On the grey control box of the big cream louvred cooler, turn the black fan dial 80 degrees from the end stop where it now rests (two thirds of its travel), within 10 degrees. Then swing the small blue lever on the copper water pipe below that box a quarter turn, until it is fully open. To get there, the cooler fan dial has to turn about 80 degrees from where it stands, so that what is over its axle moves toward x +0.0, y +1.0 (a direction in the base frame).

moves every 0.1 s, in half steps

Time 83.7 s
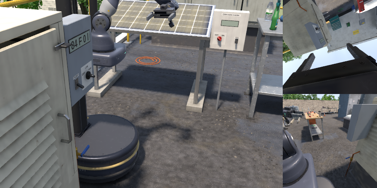C526 R518579629463513408592491462110e479512680

R498500500
R498504500
R498518498e500518500
R498536498e500536500
R498546500e502544500
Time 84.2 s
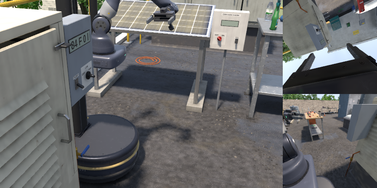C526 R518584629463513408592491462110e480516680

R498550500e506544501
R498544500e502542500
R498534498e496540499
R498520498e490532500
hold
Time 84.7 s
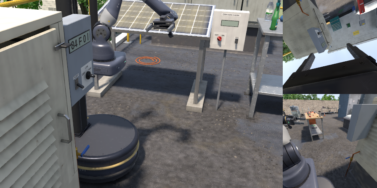C526 R518594629463513408592491462110e480527680

hold
hold
hold
hold
R491508472497502491460
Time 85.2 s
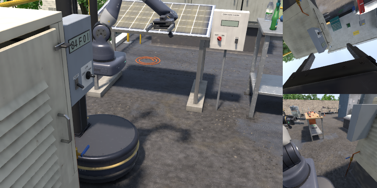C526 R518594629463513408592491462109e479527680

R479514444493506481460
R469518424488510476460
R466518417484512473460
R466518417482516473460
R466514427482518475466
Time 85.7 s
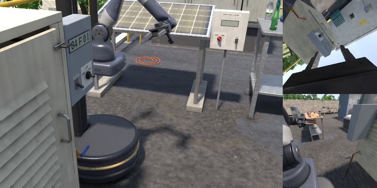C526 R510598608455510411582464455064e481529671

R467512433478518474500
R466510437478518476500
R467508442477520478500
R469508446475520479500
R469510446475520481500
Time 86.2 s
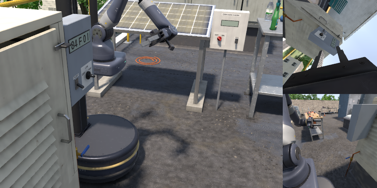C526 R502601592441502419563438453044e487534660

R470510448475520481500
R468508450473520481500
R468510452473518481500
R467510454475518481500
R469510456475518481500
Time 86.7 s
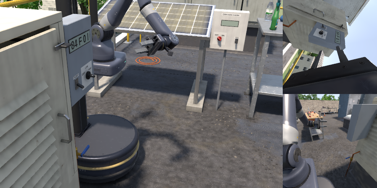C526 R494604579427495432542418461044e491541647

R467512456472518483500
R467514456472518483500
R465514453472518483500
R465512455473518481500
R465512457472516483500
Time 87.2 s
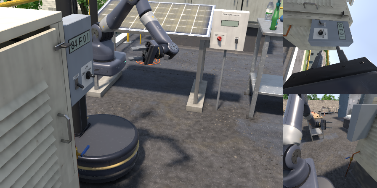C526 R485608566415492448522405479044e491549635

R465514455471516483500
R465516455472518483500
R465514455473518481500
R463514455471516481500
R463514455471516483500
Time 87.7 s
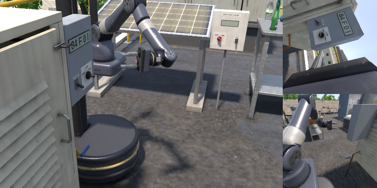C526 R476612554407495465504400503044e489558623

R463514455471516483500
R465514455472516483500
R465514457472516483500
R463514455470516485500
R463514455470516485500
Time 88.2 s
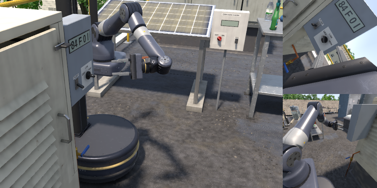C526 R467616541402502481492405531044e484568612

R465514457470516485500
R469510466474514487500
R473510471477512492500
R479508480481510495500
R486506487487508496500
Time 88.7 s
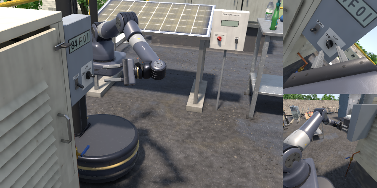C526 R460619533401508492489415552044e480578604

R493502495
hold
hold
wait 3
R499496504
hold
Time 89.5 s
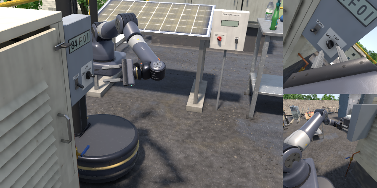C526 R459620532401508493489416553044e480579603

hold
hold
R479498494500504500496
R459500489500508500491
R447502489502510502500
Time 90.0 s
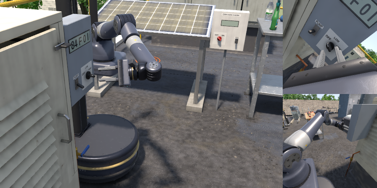C526 R454620531400508497492416553035e477580602

R450502493502510502495
R458502499502508502500
R467500500502506502500
R484498501
R496498501
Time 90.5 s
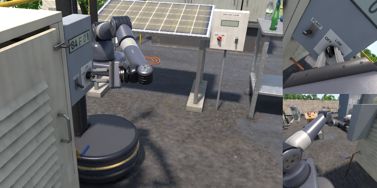C526 R446620530400506502496415552030e473582599

hold
R495498503500500500470
hold
hold
hold
hold
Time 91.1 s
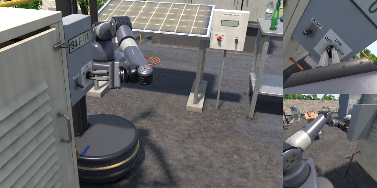C526 R446620530400505503497415552014e473582599

hold
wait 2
R496496501476500498500
R496496501449502499500
R496498501421504497500
R496498501405504496500
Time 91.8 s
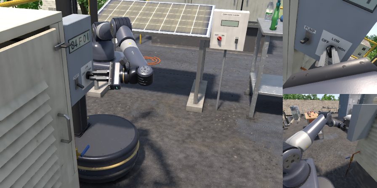C526 R446620530400504504501443582015e473583599

R496496501397502496500
R496498501397502498500
R496498501405502496500
R498498502421500497500
R496498501441498498500
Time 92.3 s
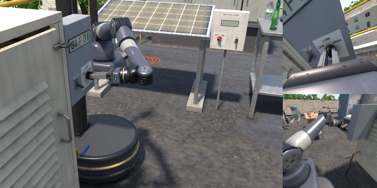C526 R446620530400505504505521598015e473584598

R496498501460498499500
R496498501478498498500
hold
hold
hold
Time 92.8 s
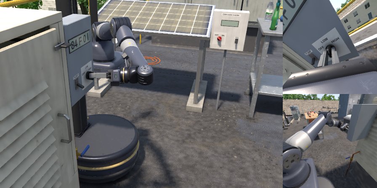C526 R446620530400505504505534594014e473583599

hold
hold
hold
hold
hold
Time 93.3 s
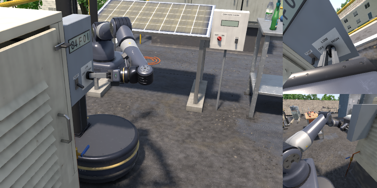C526 R446620530400505504506534594014e473583599

hold
hold
hold
hold
hold
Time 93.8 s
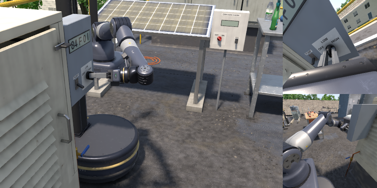C526 R446620530400505504506534594014e473583599

hold
hold
hold
hold
hold
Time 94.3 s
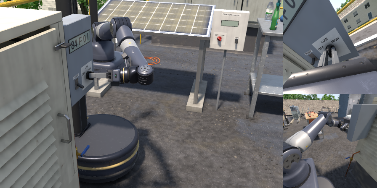C526 R446620530400505504506534594014e473583599

hold
hold
hold
hold
hold
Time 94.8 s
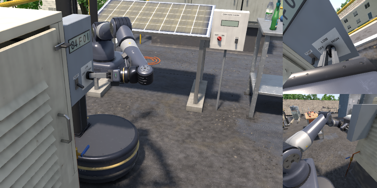C526 R446620530400505504506534594014e473583599

hold
hold
R494498501500496498518
hold
hold
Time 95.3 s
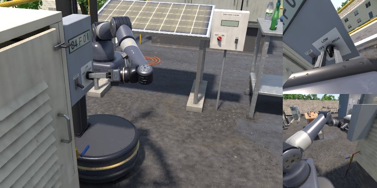C526 R446620530400506503504533594031e473583599

hold
R497500504500500500514
R510508504504496499500
R528518503511490498500
R542530503516484499500
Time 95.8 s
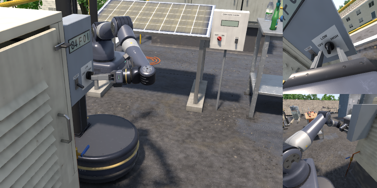C526 R450623530400507498500528596046e474583599

R546544504524482500500
R542554505528482501500
R541562507530480503500
R535564508532480503500
R529564511534482504500
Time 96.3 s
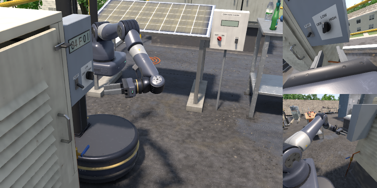C526 R461639531402507482482500598046e482587602

R518566511534484506500
R512568512533484508500
R504568511533486510500
R498568512533486510500
R488572512534488512500
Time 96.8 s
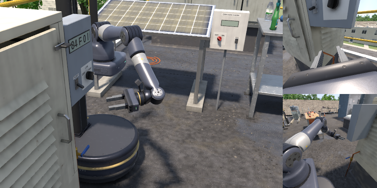C526 R463658534405507471470468590046e485594602

R478570512534490512500
R470570511534490514500
R466572510534490514500
R468570511534492514500
R465572512534492514500
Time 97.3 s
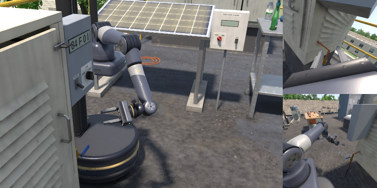C526 R455677537407505465470437572046e484605600

R469570513532492514500
R475570514534490512500
R483570515534490512500
R487570516534490512500
R491570517532488512500
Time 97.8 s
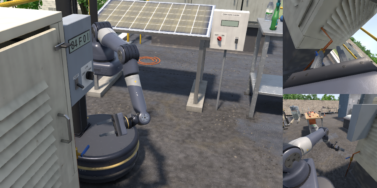C526 R449697541409506458473415545046e482618600

R493570519533488510500
R495570519535486510500
R495568519534486512500
R493564519531488511500
R489558516527490511500
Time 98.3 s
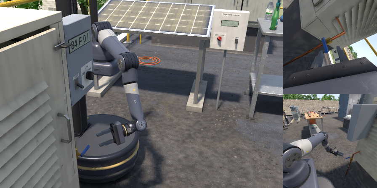C526 R447715545414511450480403514046e482630602

R486544512519492507500
R486530508513494504500
R491514505
R496504501502500502500
hold
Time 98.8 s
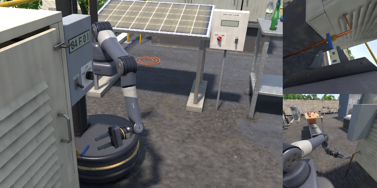C526 R445721547415512448483402505046e480635602

R500498502500500500500
hold
hold
hold
hold
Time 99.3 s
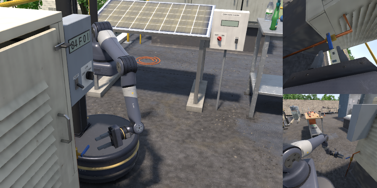C526 R445721547415512448483402505046e480635602

hold
hold
hold
hold
hold
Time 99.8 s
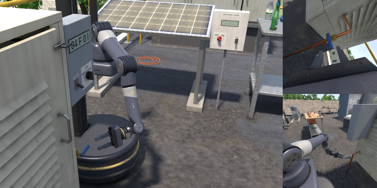C526 R445721547415512448483402505046e480635602

hold
hold
hold
R487500494
R474500485500500500495
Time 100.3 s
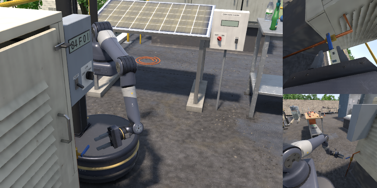C526 R443721546415512448483402505046e479635602

R469500482
R467500482500500500492
R457502476
R450504471
R459504477
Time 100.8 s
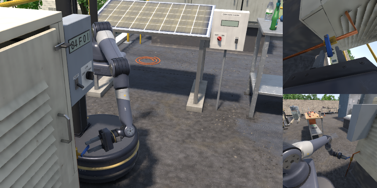C526 R432722539415512449483402505038e471636598

R478502488500500500496
R490500496
hold
hold
R502498500500500500466
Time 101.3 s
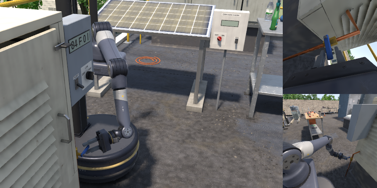C526 R430722538415512449483402505029e468637598

hold
hold
hold
hold
hold
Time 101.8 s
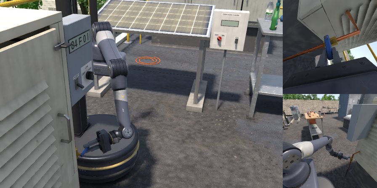C526 R431723538415512449484401505019e469638598

hold
R500492502511498498500
R500488502521498497500
R498484500531498499500
R498482500536498500500
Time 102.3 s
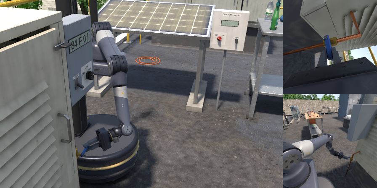C526 R431721538415519451482402493019e469632596

R498480498539496499500
R498480498539496499500
R497480495539494499500
R499474496539494499500
R497474493539494499500
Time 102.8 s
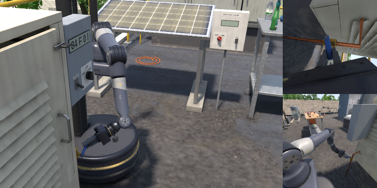C526 R430717537417539459481412456018e468618593

R497476493535494498500
R497476493535494498500
R495476491535494498500
R495474491535494498500
R496472489535492498500
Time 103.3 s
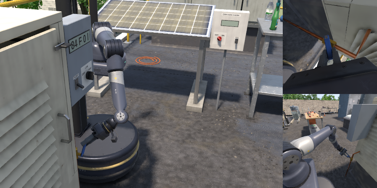C526 R430714535421554471480433429018e464609592

R496472487537492498500
R494474487535492500500
R494474487535490500500
R493474485535490500500
R493474485535490498500
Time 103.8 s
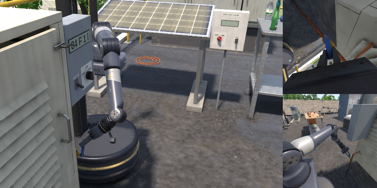C526 R429712532425565486482461410018e460607591

R493476483535488498500
R491476482535488496500
R491476480537488496500
R489478480535490496500
R489480480535490496500
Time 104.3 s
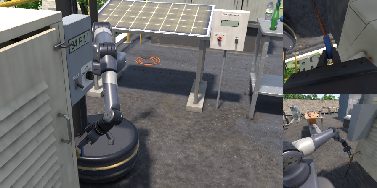C526 R429711528430572504488493401019e456613590

R489480482529492497500
R490482486519494497500
R492482490511496498500
R492482490
hold
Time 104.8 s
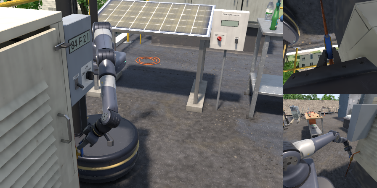C526 R429711527433573510490505401019e454621590

hold
hold
hold
hold
hold
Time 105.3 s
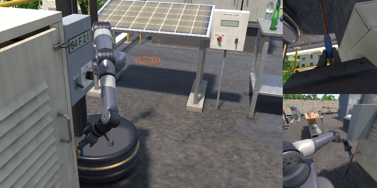C526 R429711527433573511490505401019e454621590

hold
hold
hold
hold
hold
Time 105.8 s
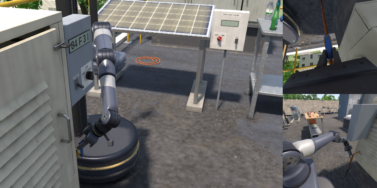C526 R429711527433573511490505401019e454621590

hold
hold
hold
hold
hold
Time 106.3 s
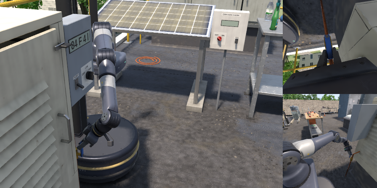C526 R429711527433573511490505401019e454621590

hold
hold
hold
hold
hold
